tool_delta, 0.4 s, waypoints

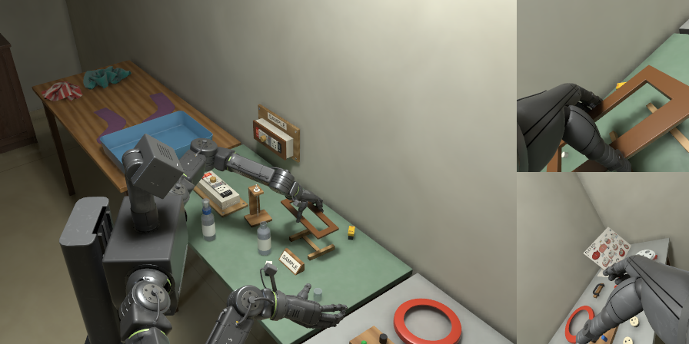R 116 973 917, 59 37 72, 75 9 -66, 81, tips 13 -10 103, 18 89 104, 3 90 105, -11 90 102, -24 88 86. L 135 1243 1568, 5 100 0, -86 5 -51, 81, tips 14 12 103, 18 -88 104, 3 -87 105, -10 -87 102, -23 -82 89. Base. Camera 1378, -2 56 83, 100 4 0

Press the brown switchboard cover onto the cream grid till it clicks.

R500500500500500500500 L419523433500500501491t496483503i500508502m500506500r500504501l500500500 B500500500
